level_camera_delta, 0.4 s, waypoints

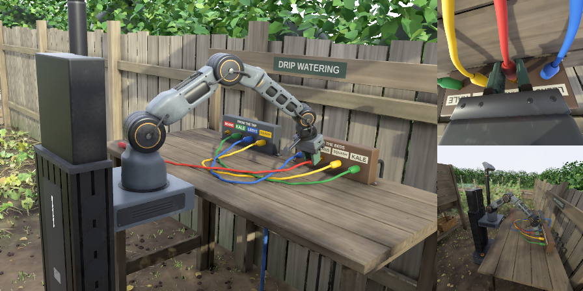R 362 427 1486, 31 91 28, -66 0 75, 24. Base. Camera 484, 1 25 97, 100 -4 0

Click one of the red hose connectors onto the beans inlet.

R515500513500500500477 B500500500
